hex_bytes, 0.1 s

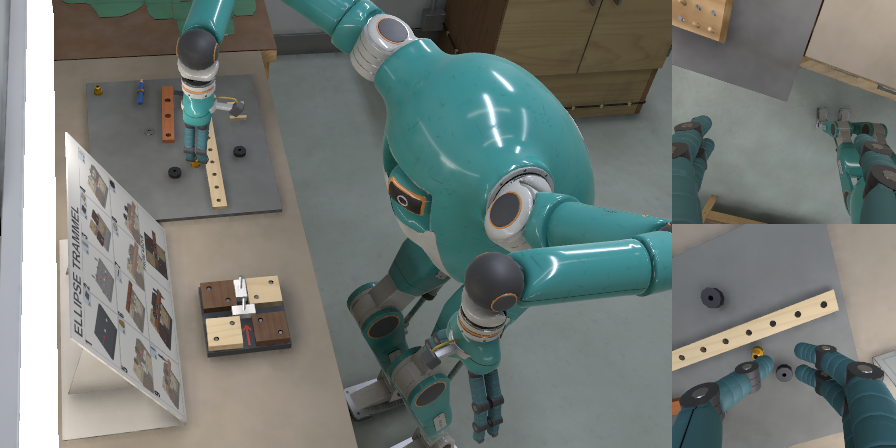R -145 1247 1335, 1 100 -1, -10 -1 -99, 19, tips 0 -18 145, 12 18 147, -12 18 147. L 274 1101 729, 0 100 0, -46 0 89, 126, tips 0 75 145, 12 -74 147, -12 -74 147. Base. Camera 1339, 7 73 68, 100 -9 0

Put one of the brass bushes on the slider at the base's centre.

7C777A86C7F7804840D9C800800800800800800800800800800800800800800800000800800800800800800800800800800800800
